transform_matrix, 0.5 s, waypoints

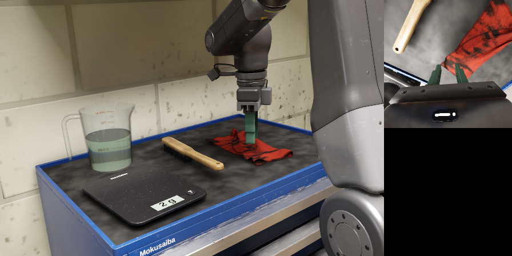R 493 -109 65, 0 0 -100, 72 -70 0, 33. Camera -206 386 343, 86 -42 -28, -45 -89 -6
matrix: 0.695 0.719 0.000 0.493 0.719 -0.695 0.000 -0.109 -0.001 0.000 -1.000 0.065; gripper: 0.033

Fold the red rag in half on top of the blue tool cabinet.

matrix: 0.971 0.240 0.000 0.614 0.240 -0.971 0.005 -0.152 0.001 -0.005 -1.000 0.064; gripper: 0.040
